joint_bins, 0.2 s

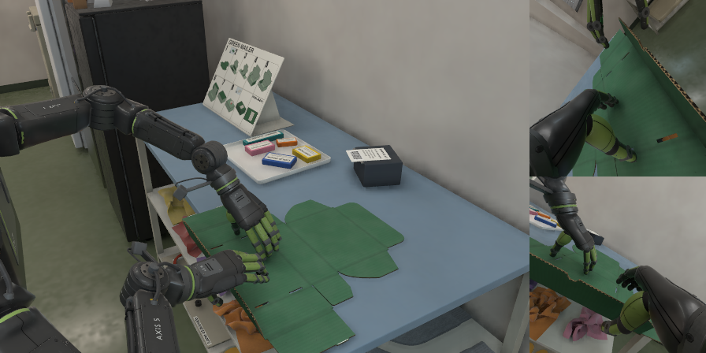R joints 42 48 -76 133 -11 -72 87, 444 -101 822, 45 20 -87, 88 3 47, 79, tips 16 -1 124, 21 93 125, 4 93 125, -12 93 122, -27 95 107. L joints 84 31 -104 84 95 -36 -36, 551 58 782, 23 7 -97, -18 98 3, 96, tips 16 9 124, 23 -102 125, 8 -103 126, -13 -107 122, -28 -104 102. Torso joints 343. Base. Camera 190 -745 1437, 39 78 -48, 88 -47 -3

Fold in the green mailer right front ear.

126 155 137 123 152 160 135 207 128 128 128 128 128 128 128 128 128 128 128 128 128 128 128 137 141 116 153 87 135 192 255 128 129 128 127 126 127 126 126 127 128 128 128 128 128 128 128 128 128 128
